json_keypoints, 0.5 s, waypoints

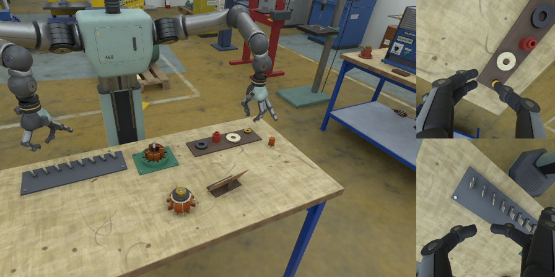R 445 -359 155, 0 -1 -100, -66 75 0, 22, tips 0 -24 129, 23 100 132, 0 16 131, -23 102 129. L 542 469 164, 1 -1 -100, -88 -48 0, 29, tips 0 24 144, 23 -22 146, 0 -23 146, -23 -99 133. Base. Camera 1402 -196 771, -73 38 -57, 43 90 5
{"right": {"points": [444.8, -358.7, 275.5, 458.2, -375.0, 155.5, 430.8, -343.7, 155.4], "thumb": [0.0, -23.8, 129.2], "index": [23.0, 99.5, 132.0], "middle": [0.0, 15.5, 130.6], "ring": [-23.0, 102.4, 129.2]}, "left": {"points": [541.5, 470.2, 283.7, 520.7, 457.4, 163.7, 563.8, 480.8, 163.8], "thumb": [0.0, 24.2, 144.4], "index": [23.0, -22.2, 146.2], "middle": [0.0, -22.6, 146.5], "ring": [-23.0, -98.7, 132.6]}, "base": [0.0, 0.0, 0.000]}

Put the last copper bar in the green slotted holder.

{"right": {"points": [445.4, -358.0, 275.4, 455.2, -370.4, 155.5, 434.8, -347.1, 155.4], "thumb": [0.0, -17.0, 127.3], "index": [23.0, 100.5, 131.0], "middle": [0.0, 8.4, 127.6], "ring": [-23.0, 98.4, 132.2]}, "left": {"points": [578.7, 578.0, 204.5, 566.8, 556.8, 84.4, 593.3, 598.1, 84.6], "thumb": [0.0, 24.0, 144.4], "index": [23.0, -22.3, 146.1], "middle": [0.0, -22.7, 146.4], "ring": [-23.0, -102.8, 128.6]}, "base": [0.1, 0.1, 0.000]}
